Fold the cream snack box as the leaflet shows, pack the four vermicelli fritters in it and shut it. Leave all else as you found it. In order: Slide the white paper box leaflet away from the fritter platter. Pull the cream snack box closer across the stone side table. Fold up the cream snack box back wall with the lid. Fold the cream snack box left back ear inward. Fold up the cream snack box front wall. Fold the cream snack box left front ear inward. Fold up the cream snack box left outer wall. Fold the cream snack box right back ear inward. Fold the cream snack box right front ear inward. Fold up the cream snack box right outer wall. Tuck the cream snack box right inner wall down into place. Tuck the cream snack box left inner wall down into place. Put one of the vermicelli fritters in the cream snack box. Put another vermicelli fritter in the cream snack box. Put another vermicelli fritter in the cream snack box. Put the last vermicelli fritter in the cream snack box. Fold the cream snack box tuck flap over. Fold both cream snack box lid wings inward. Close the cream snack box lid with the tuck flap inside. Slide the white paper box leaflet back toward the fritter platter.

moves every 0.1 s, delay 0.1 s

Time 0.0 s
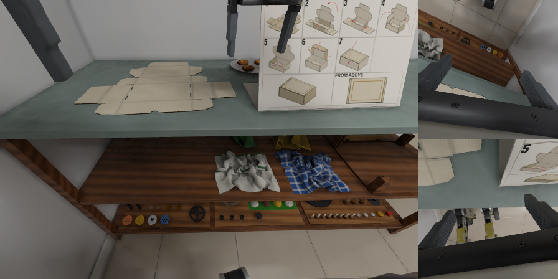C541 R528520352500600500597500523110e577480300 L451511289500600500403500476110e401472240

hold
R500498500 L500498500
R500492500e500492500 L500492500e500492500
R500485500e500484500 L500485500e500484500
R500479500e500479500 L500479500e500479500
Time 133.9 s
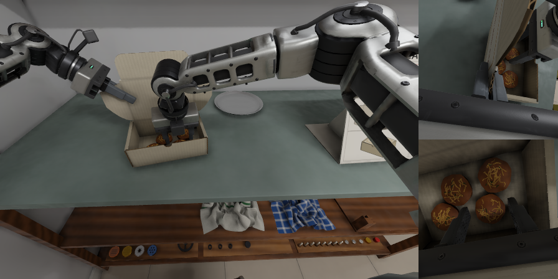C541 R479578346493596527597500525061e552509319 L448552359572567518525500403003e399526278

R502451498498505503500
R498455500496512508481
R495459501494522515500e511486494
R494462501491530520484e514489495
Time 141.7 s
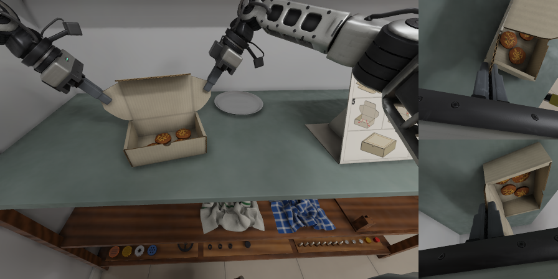C541 R499550370447585498505501400002e576512318 L433550353546584528549502413002e391517269

R497503487500536499500 L508502491499467500500
R496503488499535499500 L510501492499464500500
R494503489499535499500 L512501493499464500500
R493503490499535499500 L512501495499465499500
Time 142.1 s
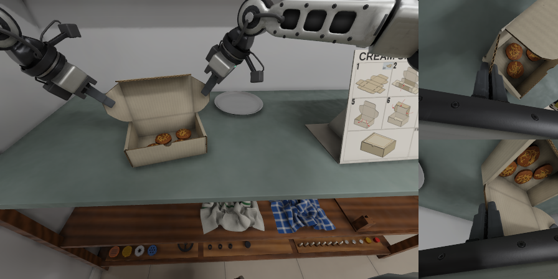C541 R498550365453584526452501412002e585504312 L437550349528584546584502446002e386512261

R492503491499535499500 L513501497499466499500
R491503492500535499500 L514501498500465500500e520479517
R490504493501536500500 L515502499501465500500
R490505493503535501500e457478498 L516502499503465500500
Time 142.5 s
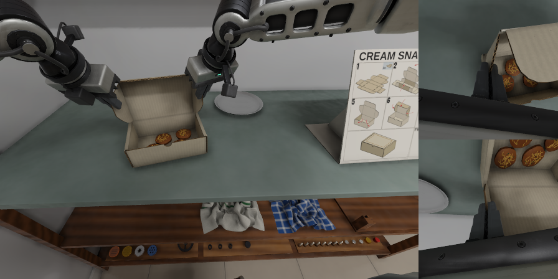C541 R494550360472584547414500449002e577493310 L442550347501583555600501497002e391504264

R492508490509530504500e463482496 L515506495510470500500
R496511487516523506500 L513510491518478501500
R501516486522511506500 L508514487523491504500
R506519486527499505500 L503517486526502508500
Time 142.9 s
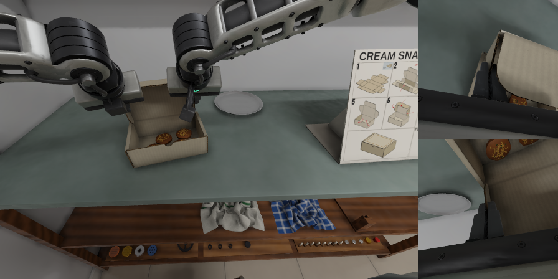C541 R491552356491573567401496490002e562485309 L447552344474573563591497541002e401499272

R509521488529490501500 L499520486526511512500
R509519491527487498500 L497519488523514514500e493516502
R505512494516491497500 L498512492513509509500e497510502
R501504498505497498500 L500505497504503503500
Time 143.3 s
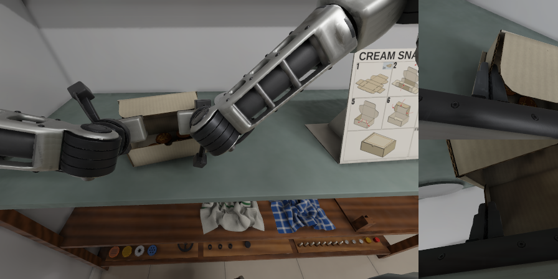C541 R494560350478539590403498477003e558490312 L447560338475538589596499527002e399505273

hold
hold
R500500501500500499511
hold
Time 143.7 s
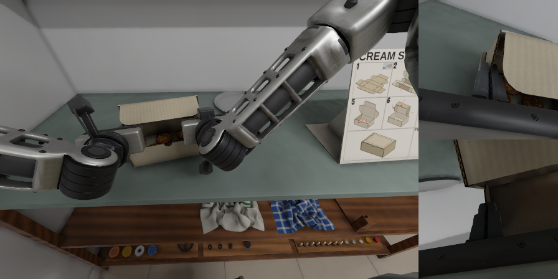C541 R494561349476534591403500475002e557491312 L447561338476534591597500525002e399507274

hold
hold
R500499498499500500500
R503496488495500499500
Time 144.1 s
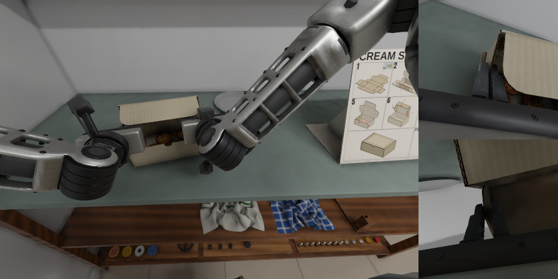C541 R494561349476535591403500475013e557491312 L447561338476534591597501525002e399507274

R509493479489501497504e514482488
R521490482479501494500e540480482
R531489491472500491512e564490480
R531486499473498492500e560495478
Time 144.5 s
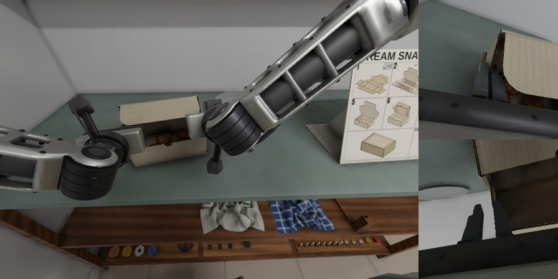C541 R501558343481556580403501476029e566485308 L447561338477534591597501525002e399507274

R523483503478495493511e542495478
R510482504485486491500
R499483504492476489509
R494485504497468487500
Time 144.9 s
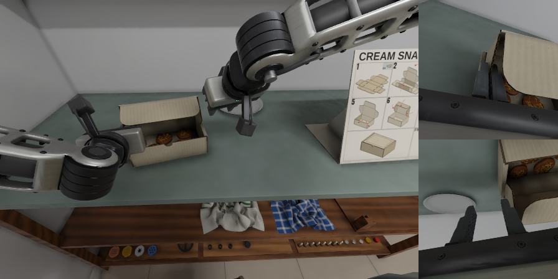C541 R509550344479579558408505460050e586483299 L447561338476534591597501525002e399507274

R492487505499463486506
R490489505499461486500
R488490505498460487503
R484493503495463487500
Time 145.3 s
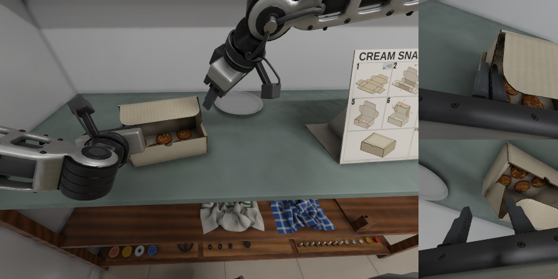C541 R505544346468585541445519419059e590486299 L447561338476534591597501525002e399507274

R480495502492466488500
R471497500487466489500
R463498498483466490500
R458498496483470492500
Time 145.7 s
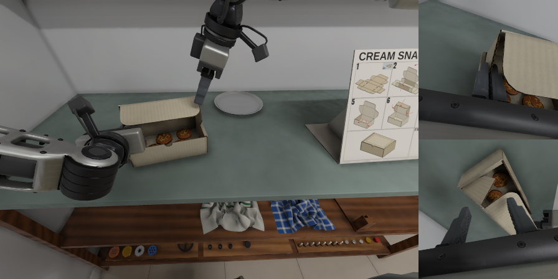C541 R494542346470595509496509400059e579491308 L447561338476534591597501525002e399507274

R458499494485476494500
R465506493491485497500
R473514494
R484517497
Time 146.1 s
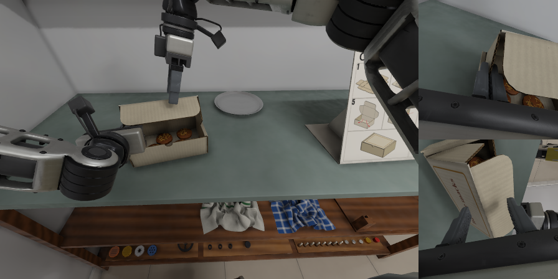C541 R478544343478596483527489404059e552497315 L448561337477534591597501525002e399507274

R494515500
R499510501
hold
R501501500500500500500
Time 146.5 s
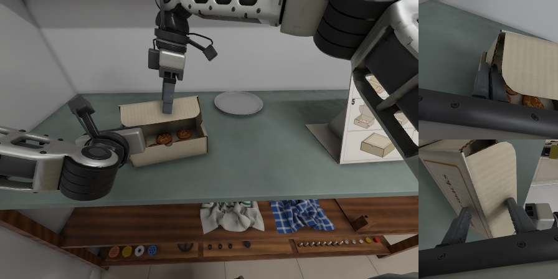C541 R474549343478596484526490404058e549500316 L447561337476534591597501525002e399507274

hold
R500500501
hold
R500500501500500500497 L500501500499500499511
R500501500500500500497
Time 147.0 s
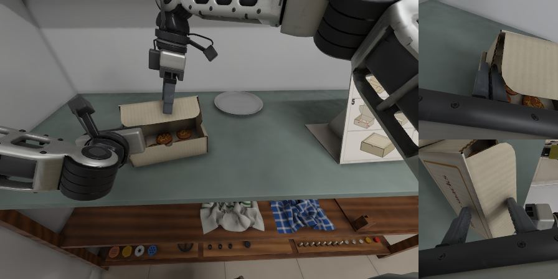C541 R475549343478596484526490404059e549500316 L447561338477534591597501525002e399507274

hold
hold
hold
hold
hold
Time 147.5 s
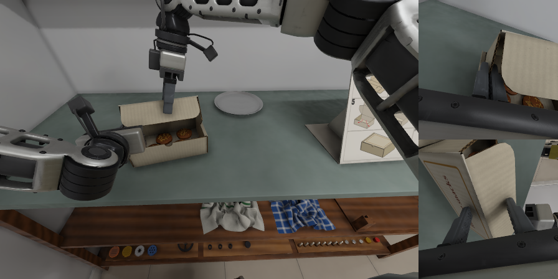C541 R475549343478596484526490404056e550500316 L447561337477534591597500525009e399507274

hold
L501498497499500500500
L503495486494500499500
L501492477488500497504
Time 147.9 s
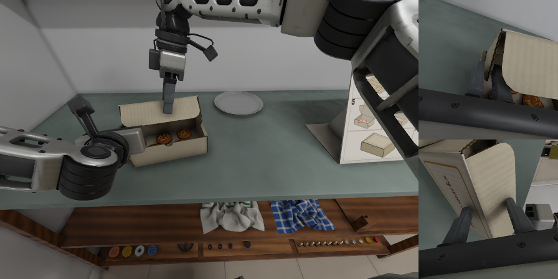C541 R475549343478596484526490404056e550500316 L448561337477535591597500525013e399507274

R500500500 L490490475479499494500
L478489479472499492513e472479453
L466490487473500489500e468490445
L460494501478502483512e468509448
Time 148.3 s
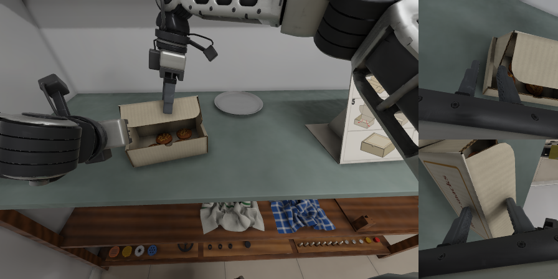C541 R475549343478596484526490404056e550500316 L443557327480561576597500525030e391499261

L460504523487503473500e472526461
L466510543493502468510e483528483
L477511552492502475500
L492509554489504485507
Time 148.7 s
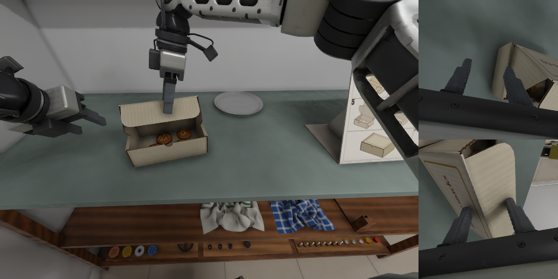C541 R475549343478596484526490404056e550500316 L427557336509579560592471525052e380507245

L507508551487506492500
L518508547487507495500
L529511537487507497500
L536515526488506498500
